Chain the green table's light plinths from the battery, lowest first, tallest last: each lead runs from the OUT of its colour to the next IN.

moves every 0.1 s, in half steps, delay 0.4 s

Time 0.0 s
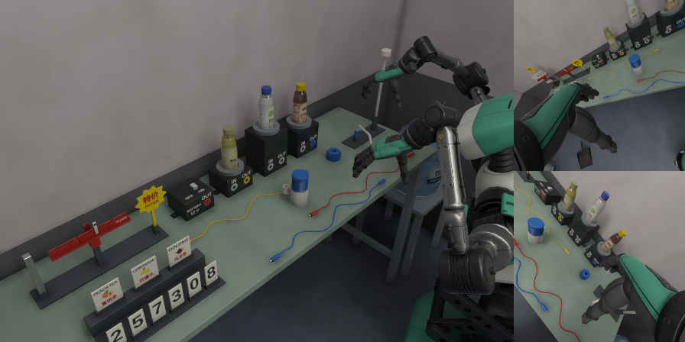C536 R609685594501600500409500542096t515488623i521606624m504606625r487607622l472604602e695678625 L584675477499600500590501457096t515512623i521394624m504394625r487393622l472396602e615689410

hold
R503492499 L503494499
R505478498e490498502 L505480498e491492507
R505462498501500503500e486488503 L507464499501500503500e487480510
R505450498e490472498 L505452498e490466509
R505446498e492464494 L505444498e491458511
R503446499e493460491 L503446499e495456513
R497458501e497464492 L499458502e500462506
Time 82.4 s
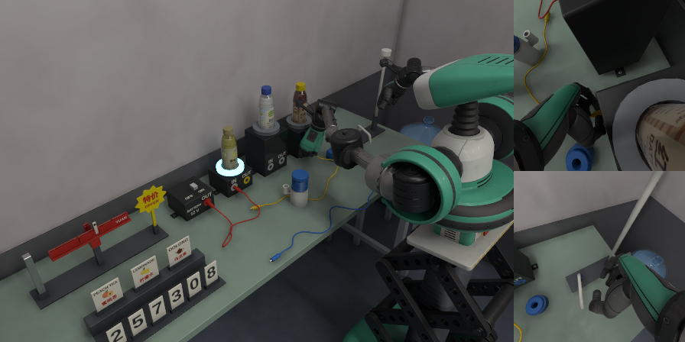C536 R620716640458589482512524596015t518526606i517568608m507543574r490541566l478539560e721678603 L552752622509586550554454570004t515466605i518439608m507455562r490457556l478458551e571691532

Lt501499500m500501505r500500504l500500503
L501498498m500501504l500500502
L505480483r500500502
L513458464r500500502l500500501
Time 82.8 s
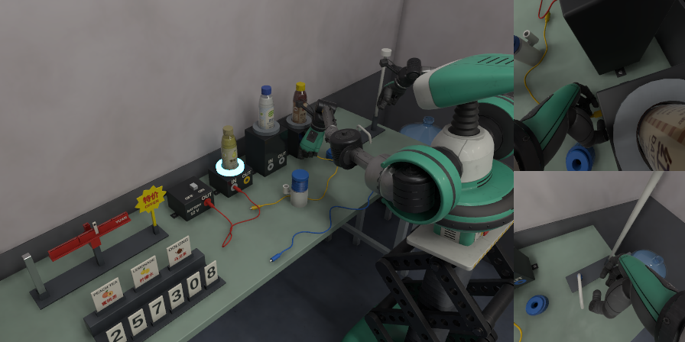C536 R620716640458589482512524596015t518526606i517568608m507543574r490541566l478539560e721678603 L552752621509586550554454570016t517475606i517432608m507455569r490460562l479460556e571691532

L528444447l500500501
L544440436500502500500
L535432432499510502500e434482451
L512422429498518504500
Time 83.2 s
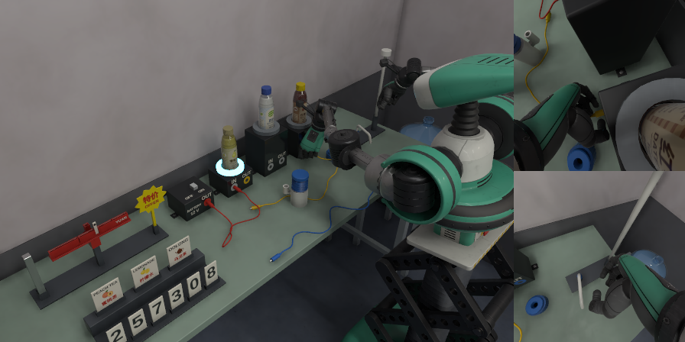C536 R620717640458589482512524596015t518526606i517568608m507543574r490541566l478539560e721678603 L553749619509586550554454570014t517474606i517432608m507456574r490460565l478460558e563691528

L486418429500526506500
R499498497 L470418431501528509500
R492494488503498499500 L461422432501530509500
R483490478503494499500 L458426429501532509500e448464422
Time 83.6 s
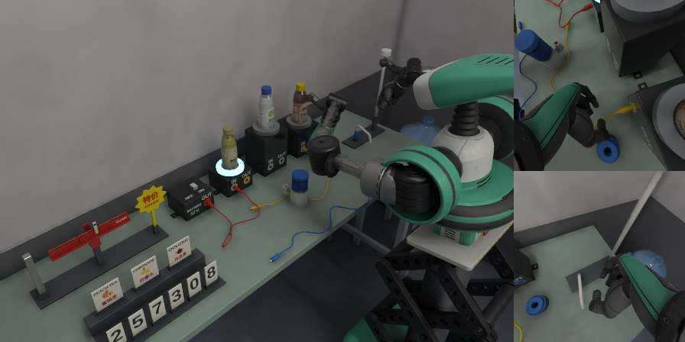C536 R620716640458589482512524596015t518526606i517568608m507543574r490541566l478539560e721678603 L560736606509586550559454567014t517474606i517432608m507456574r490460566l478460559e548688517

R476488469503492497500 L453442420500534511500
R474486463505492498500 L450458412500534511500
R472484458505490498500 L445474408500534511500
R469482455505488498500 L444488405501534509500
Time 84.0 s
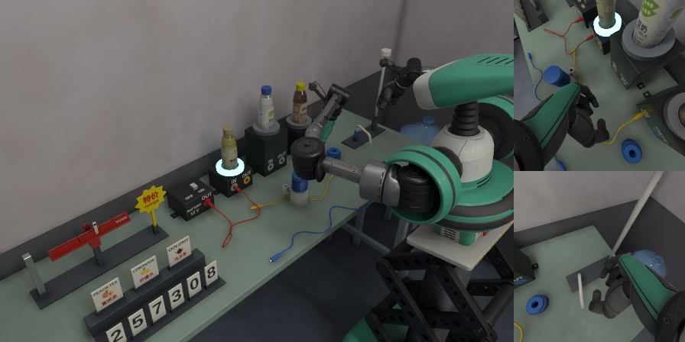C536 R619716639459590483511523597015t518526606i517568608m507543574r490541566l478539560e720678604 L553719591514586549574458553014t517474606i517432608m507456574r490460566l478460559e536681501

R467482454505488498500 L444496405501534509500e481498369
R465482453507488499500 L447498404500534511500e494496368
R466482451508488497500 L447498404500534511500e508496367
R468482452506488496500 L447498404500534511500
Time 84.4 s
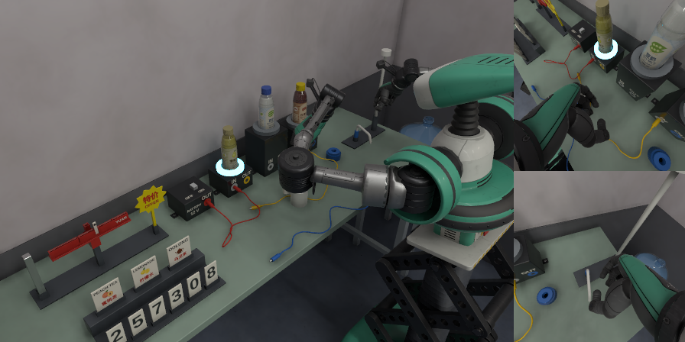C536 R614713631462591483504520598015t518526606i517568608m507543574r490541566l478539560e716677606 L543711572518587545588465532014t517474606i517432608m507456574r490460566l478460559e527680477

R467484454505488498500 L444498405502534510500
R468482457505490498500 L444498405502534510500
R472484458505490498500 L446498406500532511500
R473484461505490498500 L449498410500530511500
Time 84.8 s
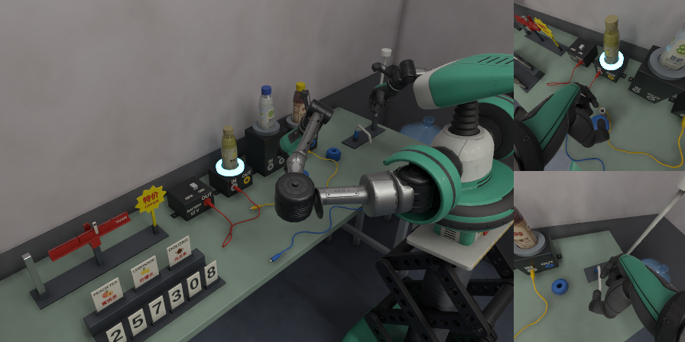C536 R607709621465592485496515599015t518526606i517568608m507543574r490541566l478539560e708676610 L531711551522589541596472508014t517474606i517432608m507456574r490460566l478460559e529679448

R476486464503490497500 L454498418502528510500
R476488469503492499500 L460498429501524507500
R486494481503496499500 L475500455500516504500
R494498493 L490500483
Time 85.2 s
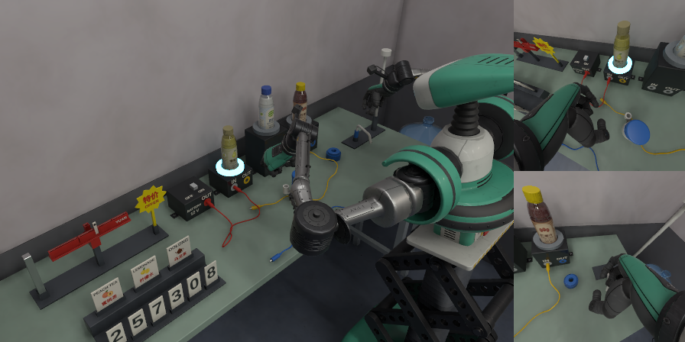C536 R600706611468594486488511599015t518526606i517568608m507543574r490541566l478539560e700675612 L520711531524590535597480484014t517474606i517432608m507456574r490460566l478460559e540677423

hold
hold
hold
hold
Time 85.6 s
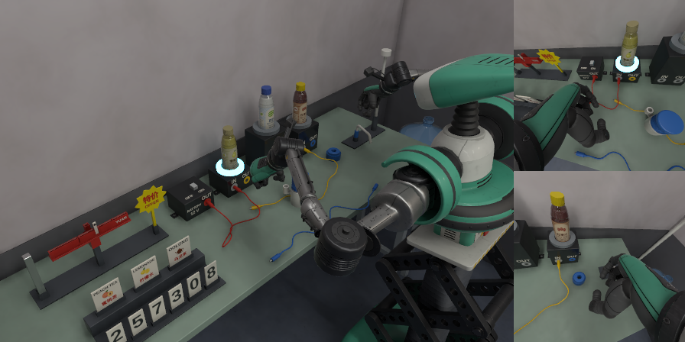C536 R596704606469594487484509598015t518526606i517568608m507543574r490541566l478539560e695675614 L513711518525591533594485470014t517474606i517432608m507456574r490460566l478460559e548675413

B500502500
B500510500
B500521500
L495502496 B500533500
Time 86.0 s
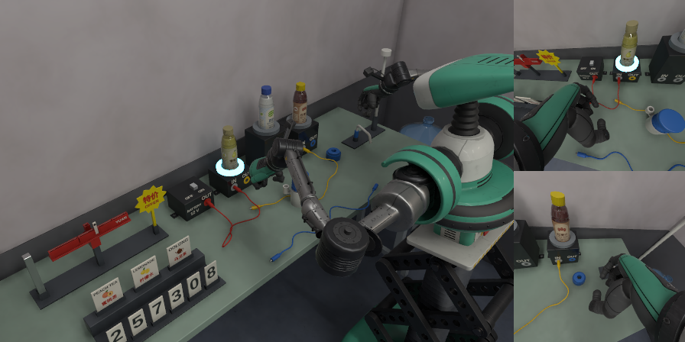C536 R596704606469594487484509598015t518526606i517568608m507543574r490541566l478539560e695675614 L513711518525591533594485470014t517474606i517432608m507456574r490460566l478460559e548675413

B500542501
B500549501
R497498497 B500553501
B501554500
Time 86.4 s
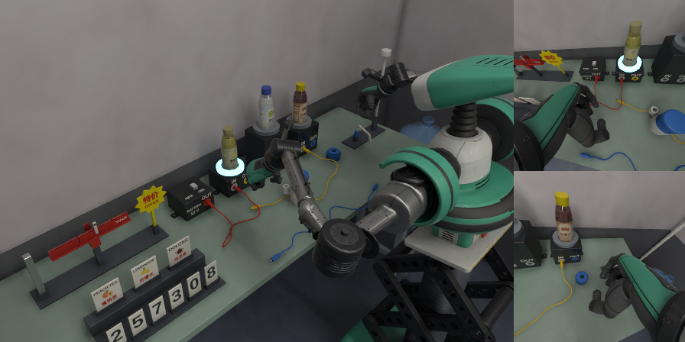C536 R591704601469594486484509598015t518526606i517568608m507543574r490541566l478539560e690675608 L508711514525591532594485470014t517474606i517432608m507456574r490460566l478460559e542675408

B501551500
B500546500
B500540501
B500531501
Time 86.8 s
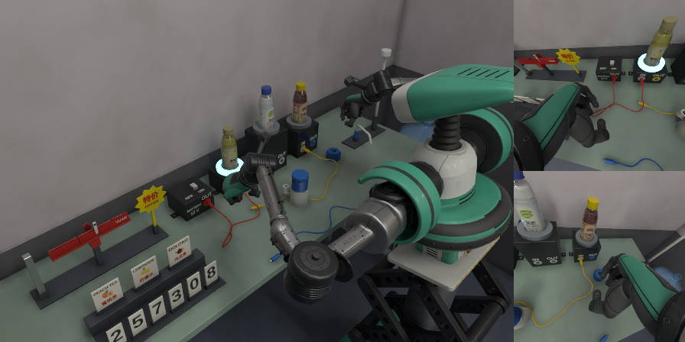C536 R574704585469594487484509598015t518526606i517568608m507543574r490541566l478539560e673675593 L491711497525591533594485470014t517474606i517432608m507456574r490460566l478460559e527675393

L503498503499500502500 B500520500
L505498504
hold
hold
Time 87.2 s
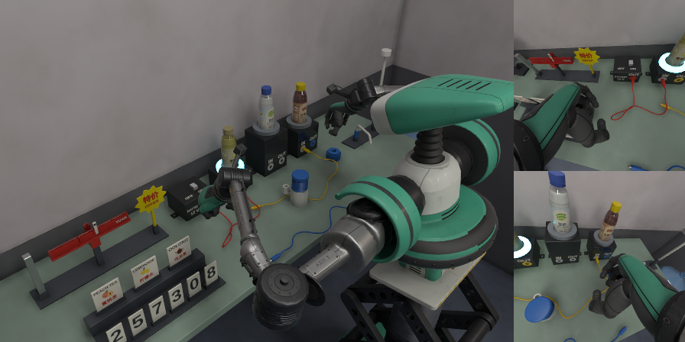C536 R561704572470594487484509598015t518526606i517568608m507543574r490541566l478539560e660675581 L478711485525591533594484470014t517474606i517432608m507456574r490460566l478460559e514675380

hold
hold
hold
hold
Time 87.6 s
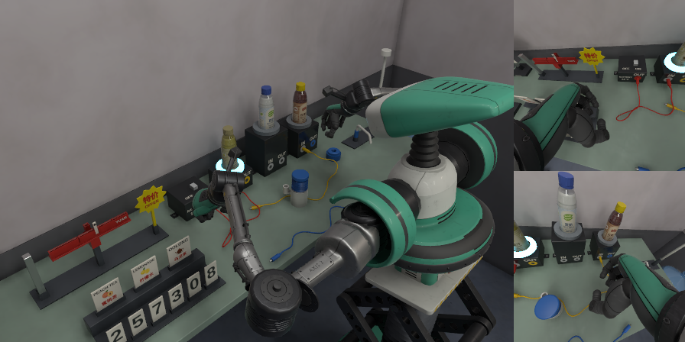C536 R560704572469594486484509598015t518526606i517568608m507543574r490541566l478539560e659675580 L477711484525591532594485470014t517474606i517432608m507456574r490460566l478460559e513675379

hold
hold
hold
R474512485503498499500
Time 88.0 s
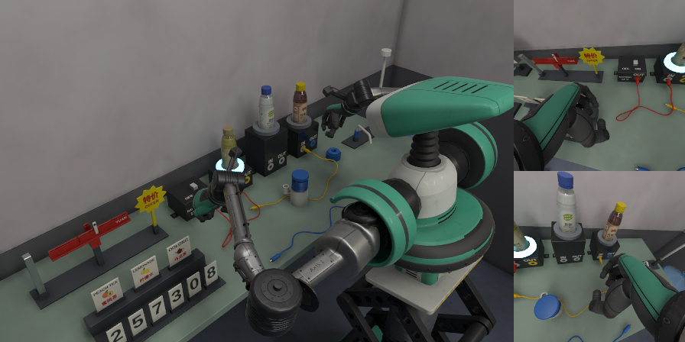C536 R560704571470594487484509598015t518526606i517568608m507543574r490541566l478539560e659675580 L477711484525591533594485470014t517474606i517432608m507456574r490460566l478460559e513675379

R447526472503494499500
R428536464503492499500
R419538460503492499500
R412542455505492498500
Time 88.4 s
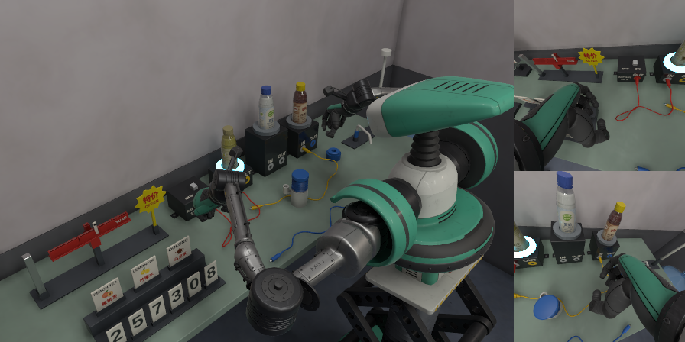C536 R558705571470594487483508598015t518526606i517568608m507543574r490541566l478539560e657675580 L477711484525591533594485470014t517474606i517432608m507456574r490460566l478460559e513675379

R411544453505492498500
R411544453504492500500
R411544454504492500500
R412546455504492500500
